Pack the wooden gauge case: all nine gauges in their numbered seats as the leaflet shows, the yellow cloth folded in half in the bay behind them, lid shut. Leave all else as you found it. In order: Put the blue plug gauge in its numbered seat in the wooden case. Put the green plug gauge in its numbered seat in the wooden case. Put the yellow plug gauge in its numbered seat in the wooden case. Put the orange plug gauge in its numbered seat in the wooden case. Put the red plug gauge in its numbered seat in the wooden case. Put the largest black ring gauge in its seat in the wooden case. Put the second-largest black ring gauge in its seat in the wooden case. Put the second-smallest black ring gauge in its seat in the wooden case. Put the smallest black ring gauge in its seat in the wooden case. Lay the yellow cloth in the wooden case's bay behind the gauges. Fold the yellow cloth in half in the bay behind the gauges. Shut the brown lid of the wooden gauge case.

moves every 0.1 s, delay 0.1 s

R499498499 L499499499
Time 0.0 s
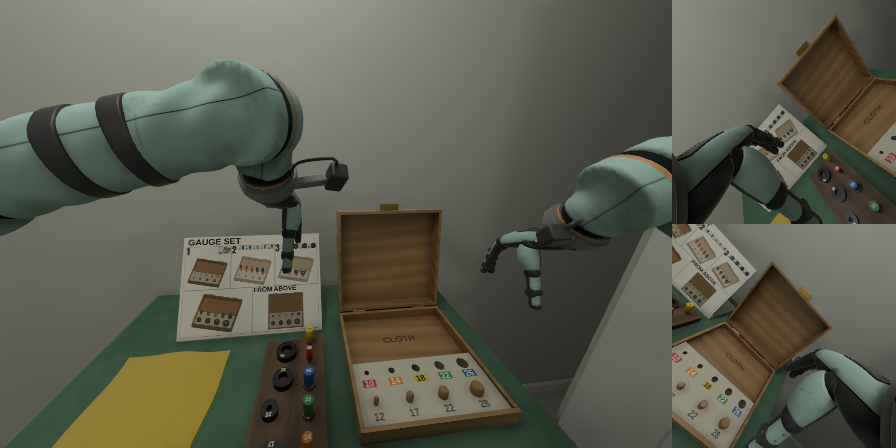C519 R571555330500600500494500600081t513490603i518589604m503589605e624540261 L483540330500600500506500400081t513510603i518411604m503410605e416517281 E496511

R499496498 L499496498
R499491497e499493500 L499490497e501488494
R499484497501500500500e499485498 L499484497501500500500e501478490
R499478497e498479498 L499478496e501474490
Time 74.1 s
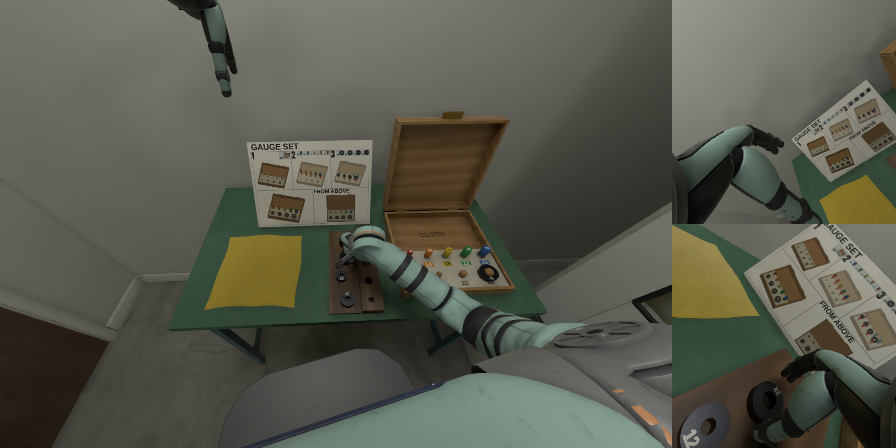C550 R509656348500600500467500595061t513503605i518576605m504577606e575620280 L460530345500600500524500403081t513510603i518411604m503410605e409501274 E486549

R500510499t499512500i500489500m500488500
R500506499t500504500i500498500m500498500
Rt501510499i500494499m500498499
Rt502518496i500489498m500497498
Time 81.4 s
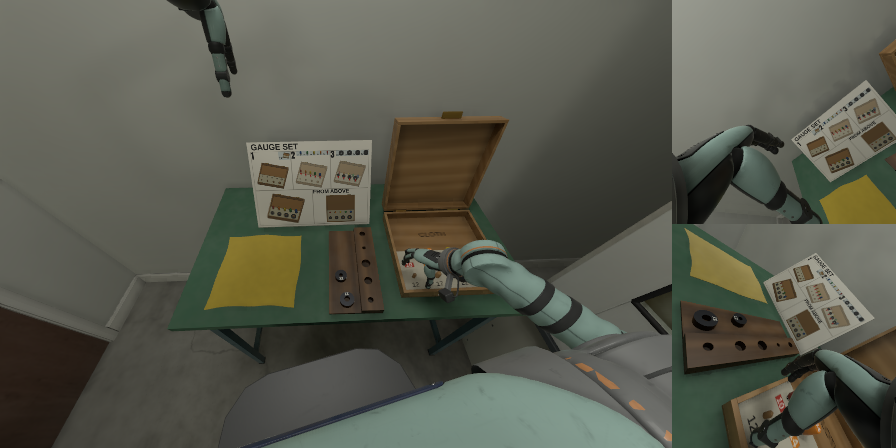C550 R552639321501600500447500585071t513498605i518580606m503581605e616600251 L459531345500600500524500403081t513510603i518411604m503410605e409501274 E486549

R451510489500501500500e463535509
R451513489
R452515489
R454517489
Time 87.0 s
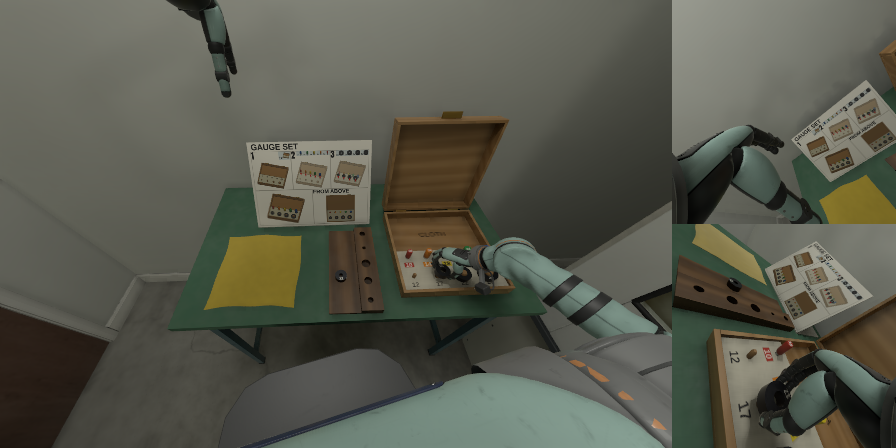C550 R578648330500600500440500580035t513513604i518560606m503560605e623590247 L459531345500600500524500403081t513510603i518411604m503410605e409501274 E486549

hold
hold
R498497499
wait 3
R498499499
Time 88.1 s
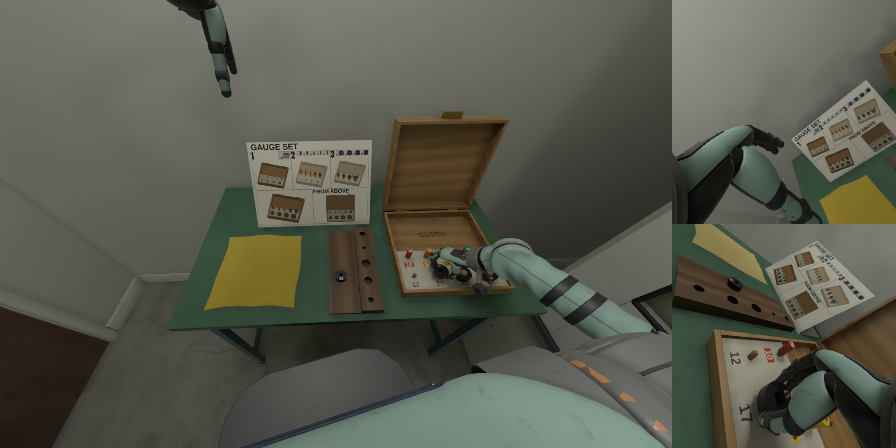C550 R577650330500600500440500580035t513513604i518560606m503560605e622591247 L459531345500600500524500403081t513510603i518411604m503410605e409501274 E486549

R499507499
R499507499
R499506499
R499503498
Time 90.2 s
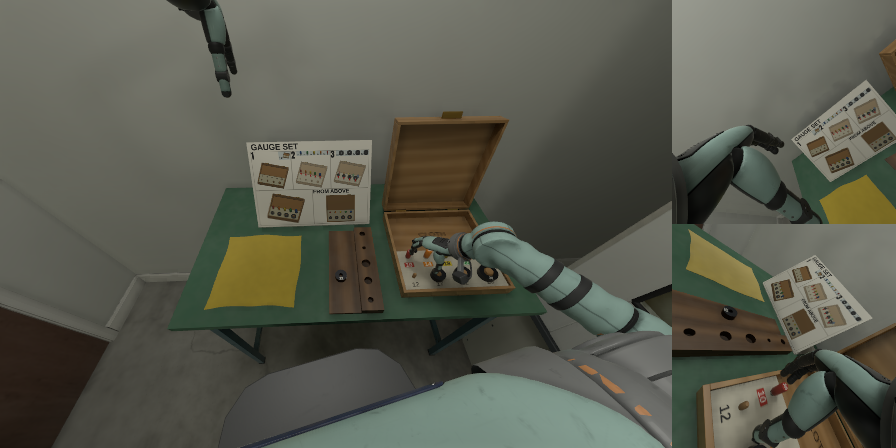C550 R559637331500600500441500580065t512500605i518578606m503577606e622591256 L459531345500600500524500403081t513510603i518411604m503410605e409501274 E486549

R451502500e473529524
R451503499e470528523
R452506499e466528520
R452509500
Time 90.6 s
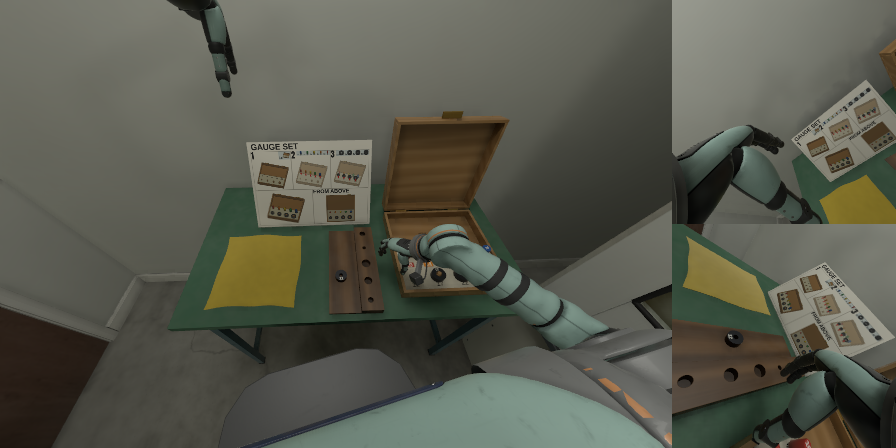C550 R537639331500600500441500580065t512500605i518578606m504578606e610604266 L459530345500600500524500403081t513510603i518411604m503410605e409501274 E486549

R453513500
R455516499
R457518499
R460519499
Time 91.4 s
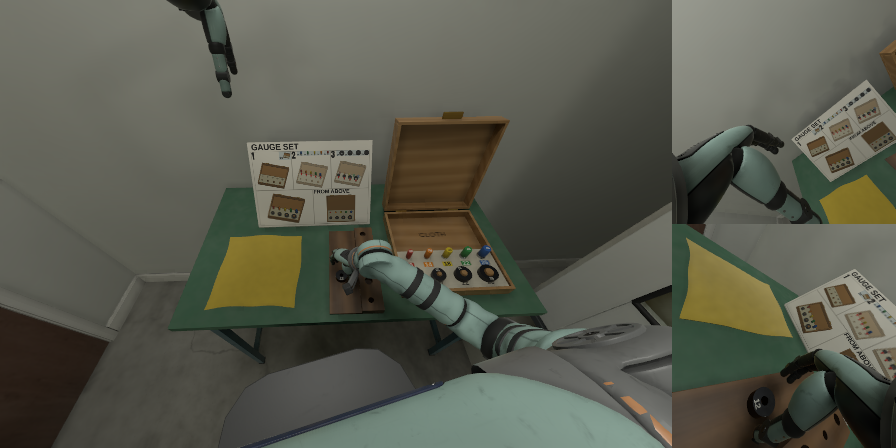C550 R504653331500600500440500580065t512500605i518578606m504578606e581620275 L460531345500600500524500403081t513510603i518411604m503410605e409501274 E486549

hold
hold
R500499499
hold
hold
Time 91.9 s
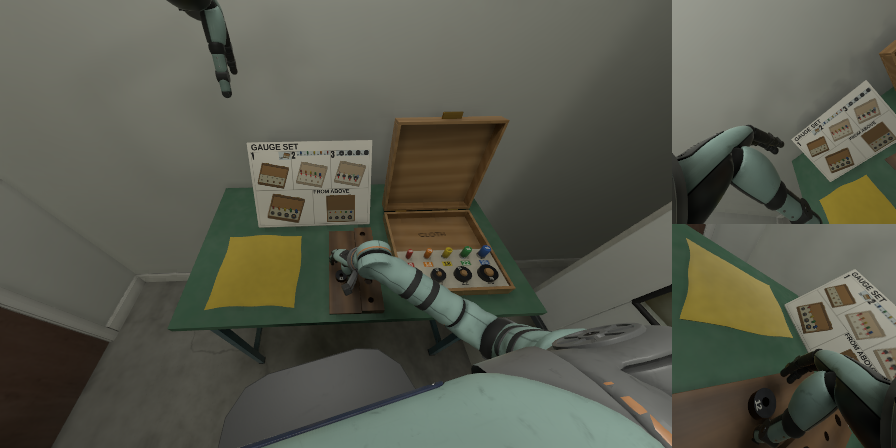C550 R504653331500600500440500580065t512500605i518578606m504578606e580621274 L460531345500600500524500403081t513510603i518411604m503410605e409501274 E486549

hold
hold
R501499499
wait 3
R500504499t500505500i500496500m500495500
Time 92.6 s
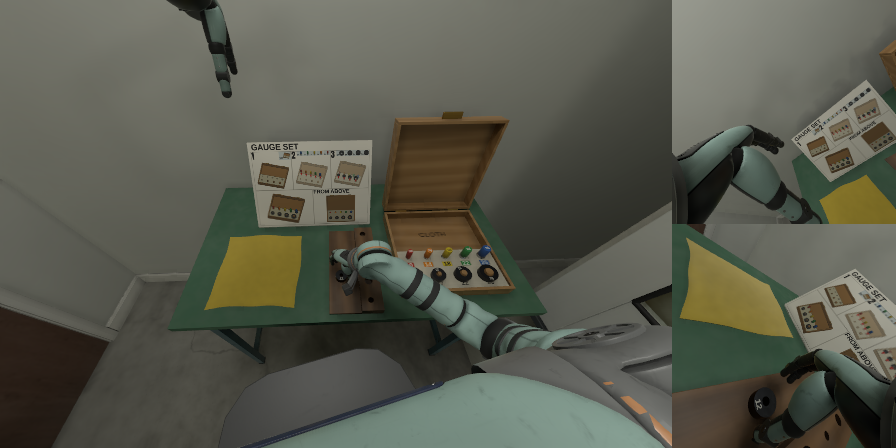C550 R505653331500600500440500580065t512500605i518578606m504578606e581621274 L460531345500600500524500403081t513510603i518411604m503410605e409501274 E486549

R500509498t500510500i500490500m500489500
R500512498t500511500i500489500m500488500
R500512499t500510500i500490500m500488500
R500509499t500510500i500489500m500488500
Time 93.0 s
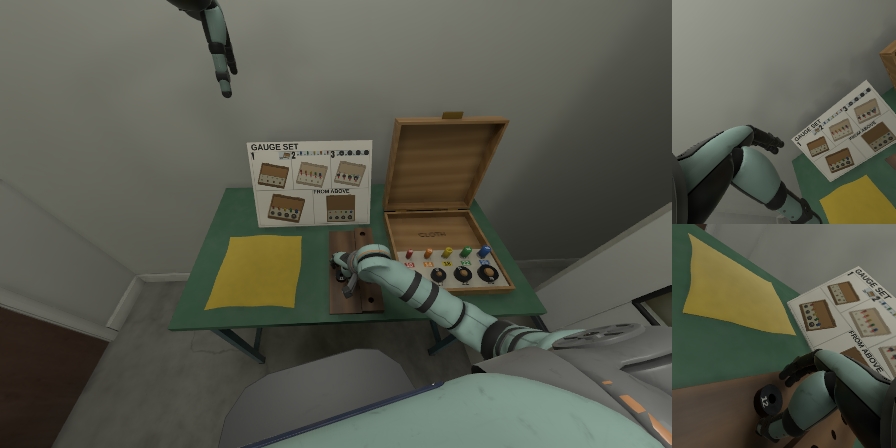C550 R505657331500600500440500580049t512508605i518570606m504569606e581621273 L460531345500600500524500403081t513510603i518411604m503410605e409501274 E486549

R500506499t500510500m500494500
R500502499t500509500i500493500m500500499
Rt500499499i500498499m500498499
Rt501508498i499492498m500494498
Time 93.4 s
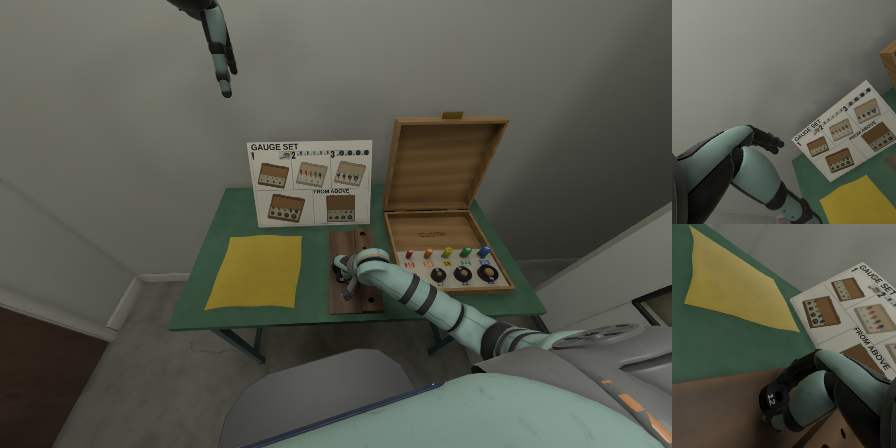C550 R505660331500600500440500580032t512516605i518561606m504560606e581621273 L460531345500600500524500403081t513510603i518411604m503410605e409501274 E486549

Rt502517495i499486496m500491498
R500493499t503524493i499484495m500491497
R500485499m500493498
R500473499t502524493i499483495m500492498
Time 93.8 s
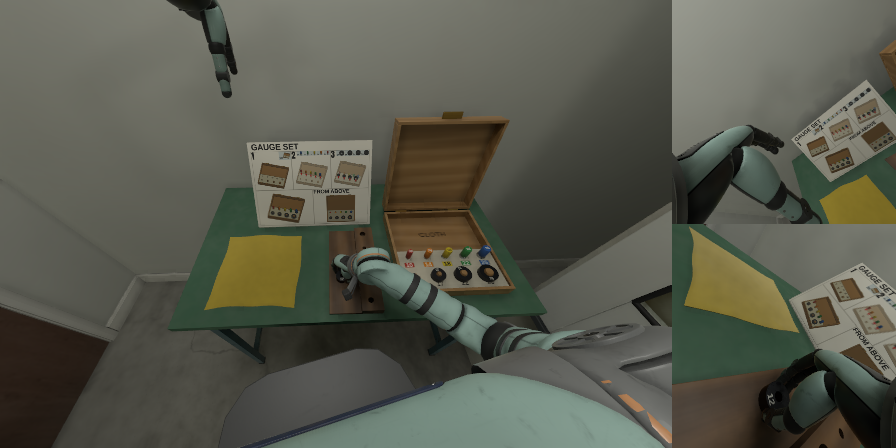C550 R505659331500600500440500580029t513517604i518559605m504558605e581621273 L460531345500600500524500403081t513510603i518411604m503410605e409501274 E486549

R503462499
R515460499
R530466498t502522494i499485496
R543479497t502520495i500486496m500493498
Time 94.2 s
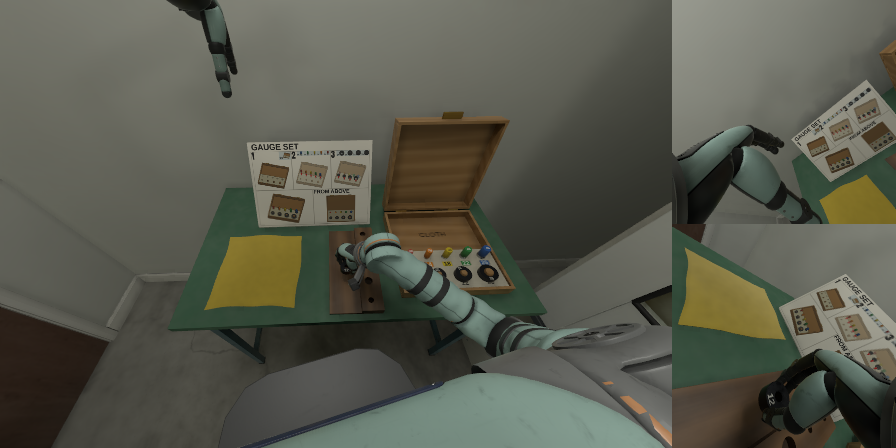C550 R510644331500600500440500580028t513517604i518559605m503557605e583620275 L460531345500600500524500403081t513510603i518411604m503410605e409501274 E486549

R552491497t501519496
R555497497t501517496i500487497m501494498
R554499497t501516496i499488497
R553499497i499489497m501495498
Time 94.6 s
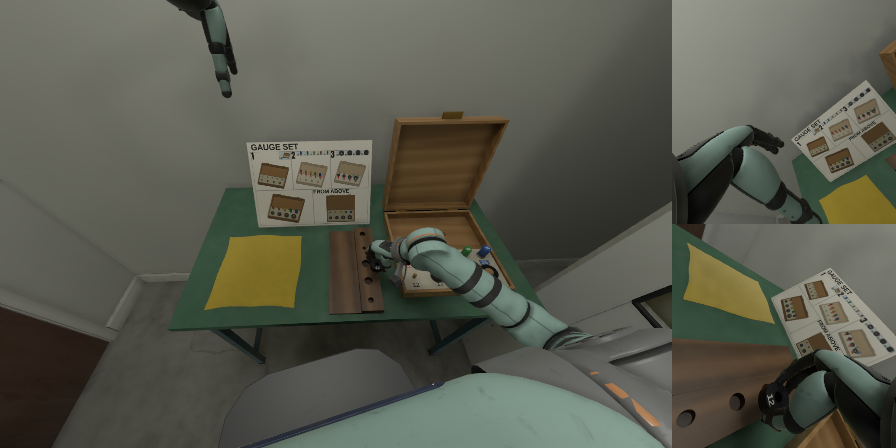C550 R532640330499600500440500580029t512517604i518558605m503557605e601612268 L460531345500600500524500403081t513510603i518411604m503410605e409501274 E486549

R551500497t501515496i499490497e533473475
R544506497m500495498e523479476
R536511497t502518496i499489497e515485480
R526514498500500499500t502521495i499488497m500494498e508493486
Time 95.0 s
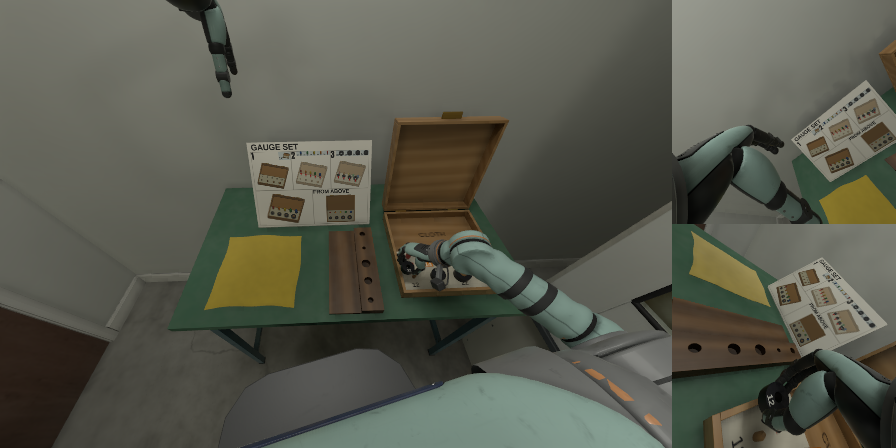C550 R553643329499600500440500580029t512516604i518558605m504557605e615600257 L459531345500600500524500403081t513510603i518411604m503410605e409501274 E486549

R516515499t502522494i499486496
R507509499m500493498
R501502498
Rt502520495i499486496
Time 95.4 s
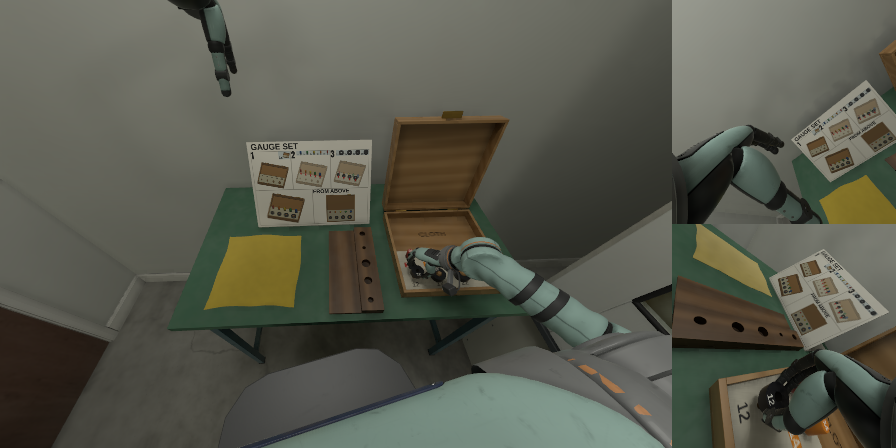C550 R559648329500600500440500580028t512517604i518558605m503557605e617598253 L459530345500600500524500403081t513510603i518411604m503410605e409501274 E486549

hold
Rt502519496i499487497
Rt501518496i500488497m500494498
Rt501517496
Rt501516496i500489497
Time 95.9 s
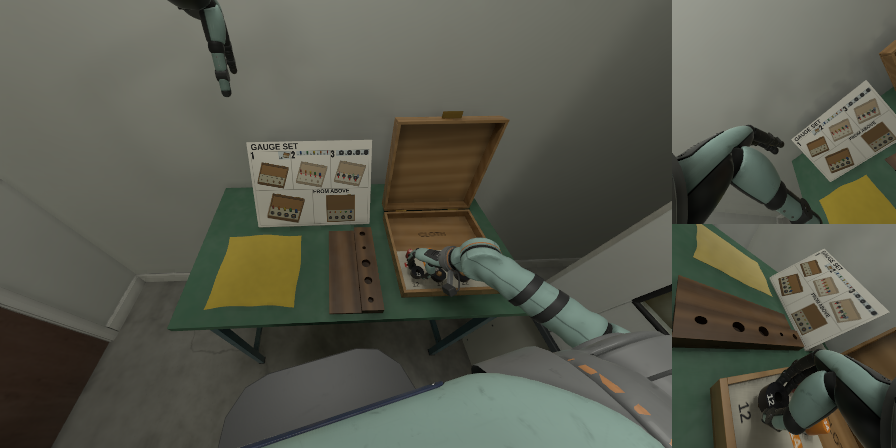C550 R559648329500600500440500580029t512517604i518558606m503557605e617598253 L459530345500600500524500403081t513510603i518411604m503410605e409501274 E486549

Rt501515497i499490497m501495498
hold
hold
R498498499t502518496i499489497
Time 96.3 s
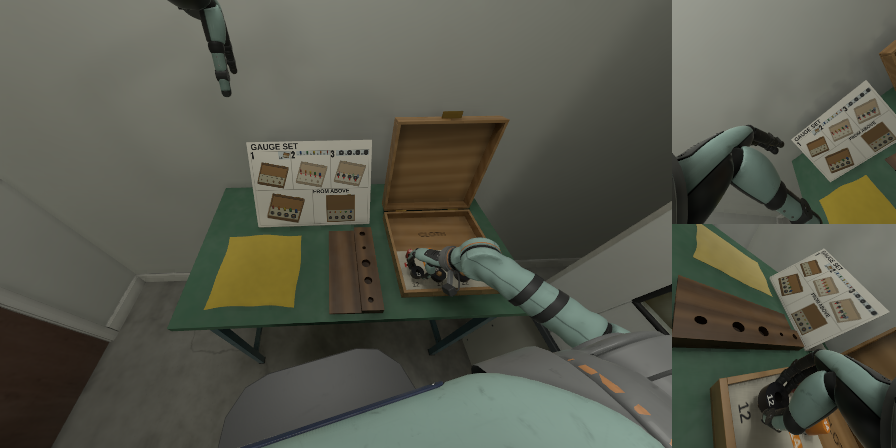C550 R559648329500600500440500580029t512516604i518558605m504557605e617598253 L459530345500600500524500403081t513510603i518411604m503410605e409501274 E486549

Rt502519495m500494498
hold
Ri500488497
Rt502519495
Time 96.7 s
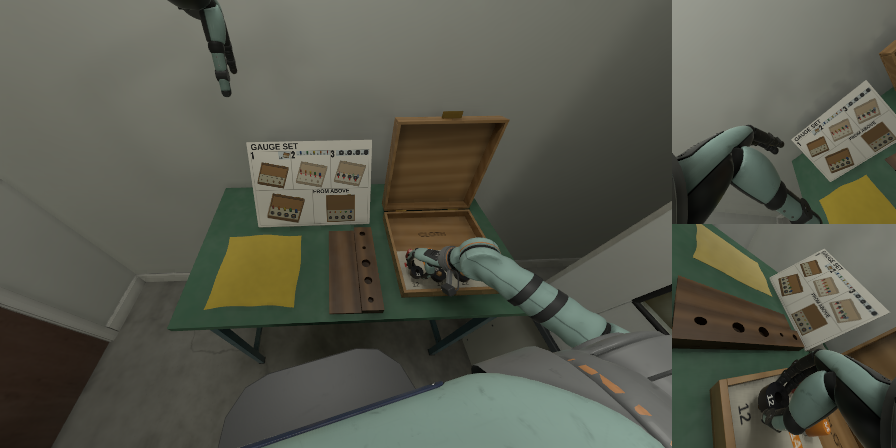C550 R559648329500600500440500580029t512516604i517558605m504557605e617599253 L459530345500600500524500403081t513510603i518411604m503410605e409501274 E486549

hold
R500500500
R500502500t501518496
R499503499
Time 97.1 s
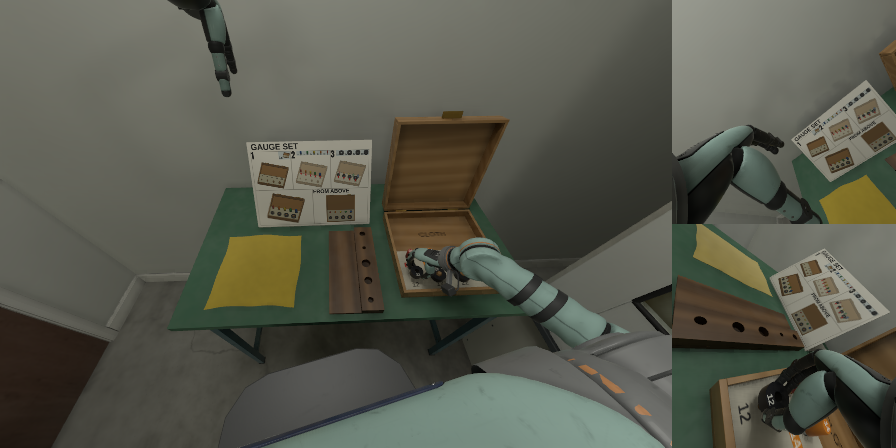C550 R559649329500600500440500580029t512517604i518558605m503557605e617599253 L459530345500600500524500403081t513510603i518411604m503410605e409501274 E486549

R499504499
R500506499
R500508499t502517496i499489497
R499508498
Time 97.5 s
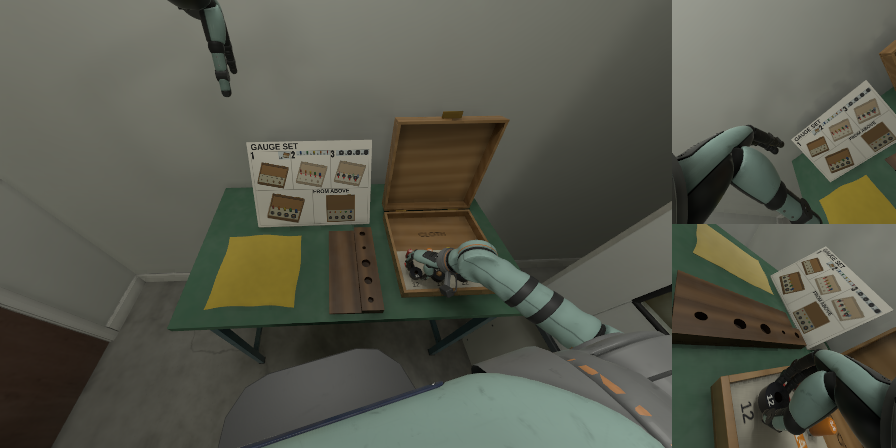C550 R559651329500600500440500580029t512517604i518558605m503557605e616600252 L459530345500600500524500403081t513510603i518411604m503410605e409501274 E486549

R498505498
hold
R499499499
hold
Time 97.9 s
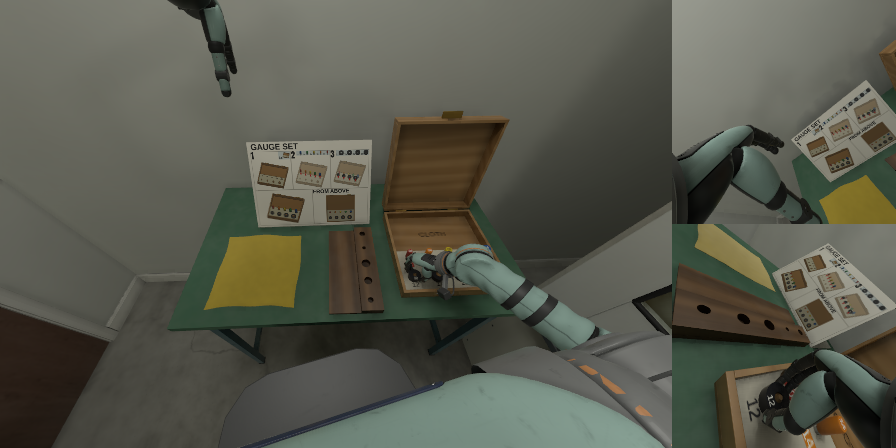C550 R559654329500600500440500580029t511517604i518558605m503557605e615601252 L459530345500600500524500403081t513510603i518411604m503410605e409501274 E486549

hold
R499499498t502513497i500492498m500495498 L495508498t500498501i500502501m500503500
R499500498t501505499i500497499m500498499 L491519497500501500500t500492501i500508501m500508500
Rt500499500i500501500m500501500 L486529497500502500500t500489501i500511501m500512500
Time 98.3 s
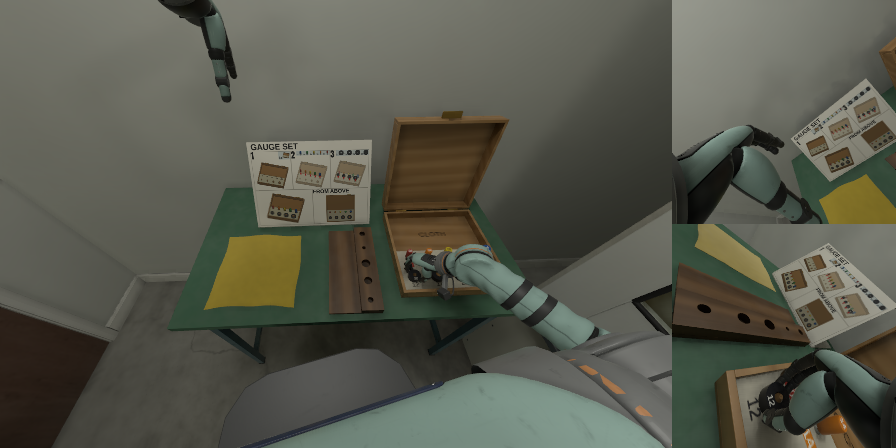C550 R559655329500600500440500580029t512516604i518558605m503557605e615601252 L458533345500600500524500403081t513509604i518412605m503412605e408501274 E486549

R499498499t500499500i500501500 L482537497500502500500t500493500i500510500m500511500
R499492499t500498500i500502500m500502500 L481541496500502500500t500495500i500504500m500505500
R499484499t500498500i500502500m500502500 L482542496500503500500t500497500
R499473499t501495500i500507500m500507500 L482541496t500488501i500506501m500503500
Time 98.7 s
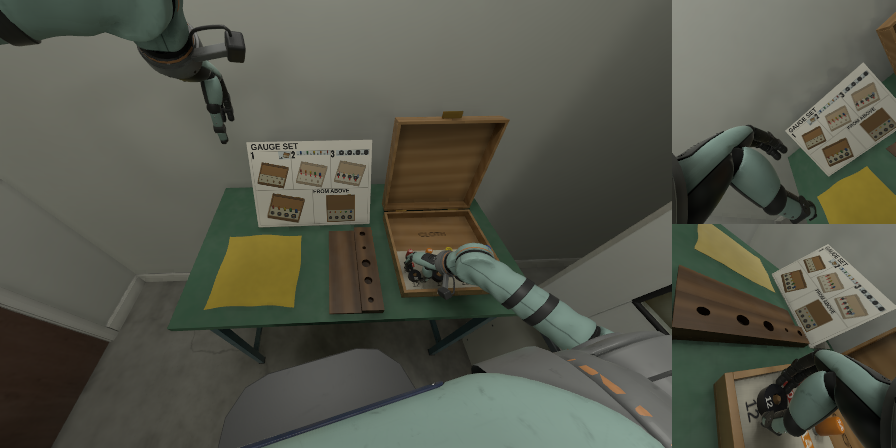C550 R559653329500600500440500580033t511514604i518560605m503559605e616601252 L451551344500600500521500402064t513500604i518423605m503423605e399509274 E486549

R495465499t501491500i500511500m500512500 L482542496500502500500t500497500i500501500m500501500
R479471501500504500500t501489500i500514500m500515500 L482542496500503499500t500492500i500505500m500503500
R461483503500507500500t501493500e479523520 L481541496t500502500i500498500m500501500
R452493505500508500500e467533522 L480542497500502500500t500504500i500499500m500499500
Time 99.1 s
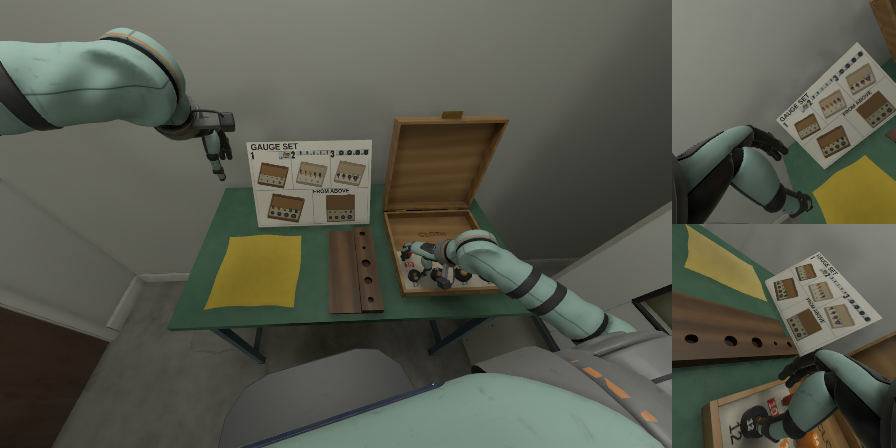C550 R553641330500600500444500583055t512505604i518573606m503572605e617598257 L444570343500600500517500401054t513492605i518427606m503425605e390520273 E486549

R450499505500509500500e460534522 L481542497500503500500m500499500
R450501504500509500500 L482542496500503500500
R450502504501509500500 L482542496500502500500
R451502504501509500500 L483541496501502500500
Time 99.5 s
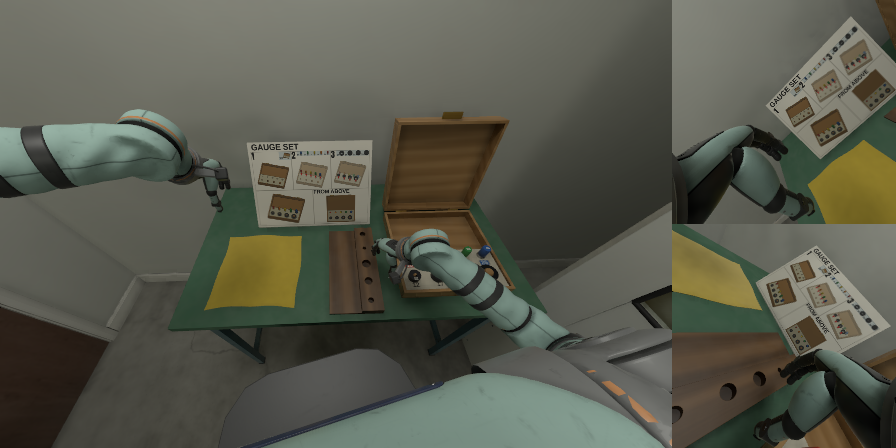C550 R531642333500600500455501590060t513503604i518576605m503576605e601613266 L436590342500600500513500401060t513497605i518425606m503424605e384531270 E486549

R451501504501509500500 L482541496501502500500
R451502504500509501500 L482541496500502500500
R451502504500509501500 L482542496500502500500
R451502504501508500500 L483542497501503500500
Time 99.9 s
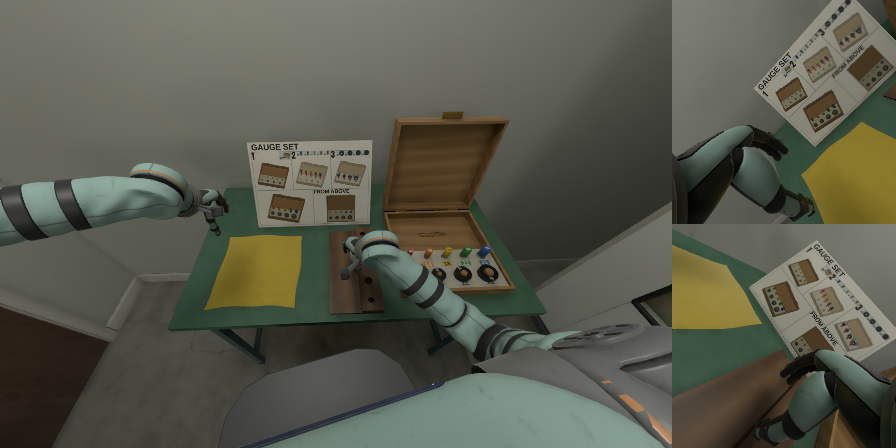C550 R509643335500600500469500595061t513503604i518576605m503576605e578622273 L428609341500600500510500400060t513497605i518425606m503424605e379542268 E486549

R451502504501508500500e455500516 L483541497
R451502504500509500500e463492527 L484541496500502500500
R452503505500509500500e467486532 L484541496500503500500
R453503505501509501500e463485527 L484542497
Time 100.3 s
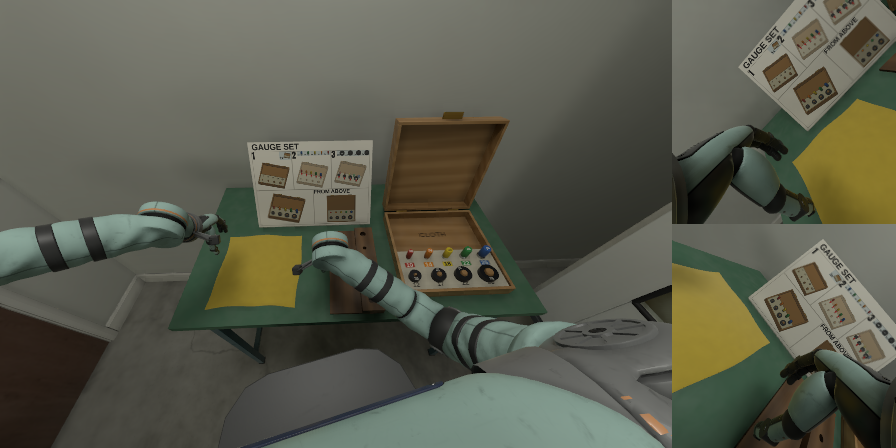C550 R490645337501600500480500598061t513503604i518576605m503576605e557622281 L421626340500600500506500400060t513497605i518425606m503424605e377553265 E486549

R454503505501509501500e457486516 L484541497501502500500
R457508504500508501500e457487508 L487539497
R463514503500507501500e465484510 L491537498501501500500
R477524502e482486512 L496536498
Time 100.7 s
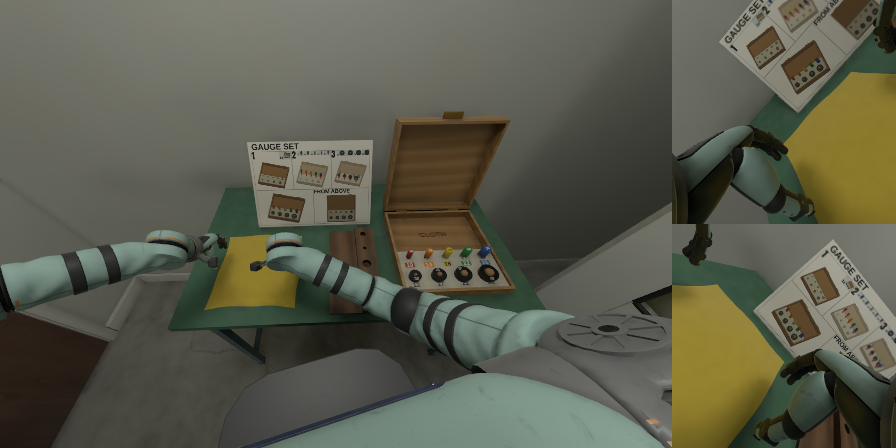C550 R466648340501600500495500600061t513503604i518576605m503576605e539616288 L414647339501600500503500400060t513497605i518425606m503424605e378564263 E486549

R492531501500501501500e495492508 L500533499
R501527500 L502525500500500501500
R503519500 L502517499
R502513499 L501511499
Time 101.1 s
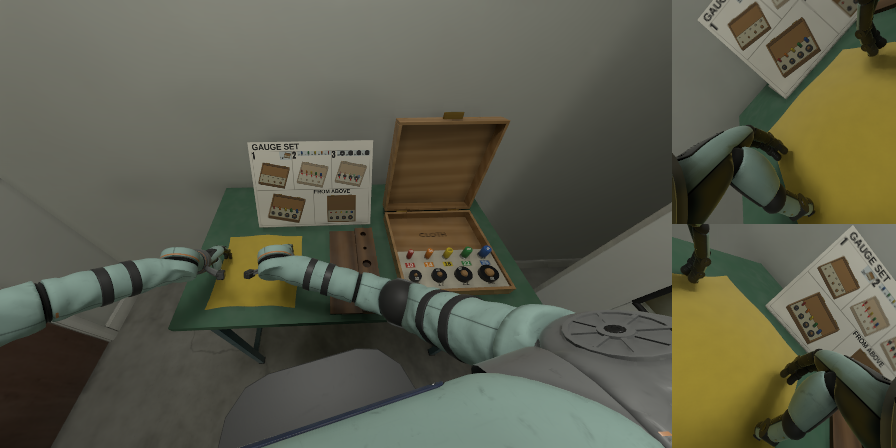C550 R462660340501600501498500600061t513503604i518576605m503576605e534612291 L413661339500600500502500400060t513497605i518425606m503424605e381574263 E486549

R501508499 L501507499
R501504499 L501503499
Li500498500
Lt500496500i500502500m500502500
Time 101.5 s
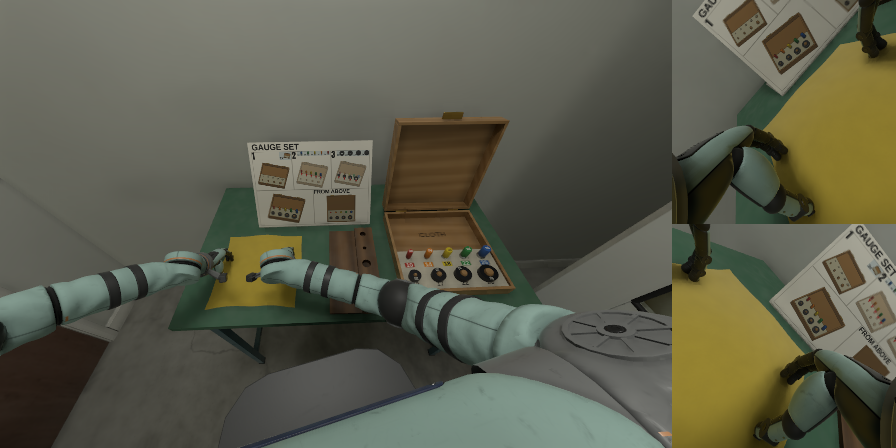C549 R462664341500600501498499600061t513503604i518576605m503576605e533612292 L413663339500600501502501400060t513497605i518425606m504424605e382577264 E486549

Rm501499500 Lt500492500i500505500m500504500
Rt500504500i500498500m501497500 Lt500489500i500506500m500505500
R501500500t500510500i500492500m500492500 Lt501482499i500510500m500507500
Rt500513500i500488500m500488500 L501501499t501480499i500511500m500508500
Rt500513500i500488500m500488500 Lt501480498i500511499m500508499
Rt500512500i500488500m500488500 Lt501482497i500513498m500509499
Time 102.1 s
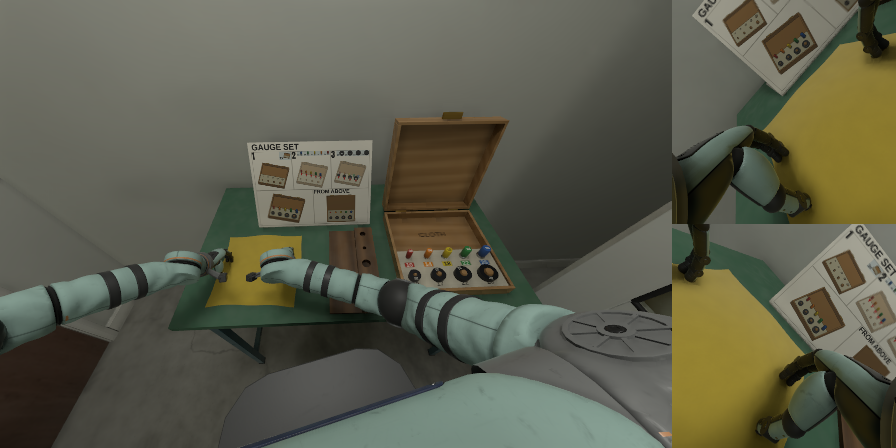C549 R462664341500600501498499600050t513508604i518570606m503571605e533612292 L412663339500600501503501400047t513490605i518430606m503429605e382577264 E486549

Rt500511500i500488500m500488500 Lt501483496i500513498m500510499
Rt500510500i500487500m500488500 Lt501485496i500512497m500509499
Rt500511500i500493500m500489500 Lt501490498i500512498m500508500
Rt500511500i499499499m500495500 Lt500493499i499512498m500507500
